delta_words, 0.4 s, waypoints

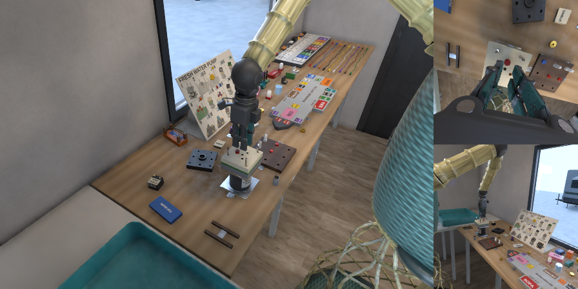R 82 542 694, 0 100 0, 56 0 83, 22. Base. Camera 744, 0 63 78, 100 0 0

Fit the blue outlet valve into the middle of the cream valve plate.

R right 35 up 17 away 60 tipaway 0 B500500500
